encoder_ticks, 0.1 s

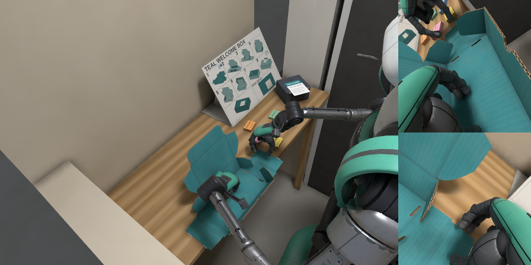R joints 4 27 -30 119 9 -75 43, 403 -101 46, -8 15 -99, 100 -1 -8, 41, tips 15 19 124, 24 74 126, 6 76 126, -10 40 66, -21 39 60. L joints 20 35 -33 96 70 -68 -67, 427 123 18, 12 -1 -99, -2 100 -1, 50, tips 15 -14 125, 23 -79 126, 6 -80 126, -10 -40 66, -21 -39 60. Torso joints 331. Base. Camera 108 590 910, 47 -54 -70, -82 -55 -13
2094,2354,1703,3404,2155,1197,2536,41,15,19,124,24,74,126,6,76,126,-10,40,66,-21,39,60,2277,2448,1677,3136,2841,1271,1283,50,15,-14,125,23,-79,126,6,-80,126,-10,-40,66,-21,-39,60,331,0,0,2048

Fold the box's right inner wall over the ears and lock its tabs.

1965,2420,1730,3488,2094,1354,2582,41,15,19,124,24,74,126,6,76,126,-10,40,66,-22,39,60,2276,2444,1669,3118,2841,1274,1262,50,15,-14,125,24,-80,126,6,-79,125,-10,-40,66,-21,-39,60,331,0,0,2048
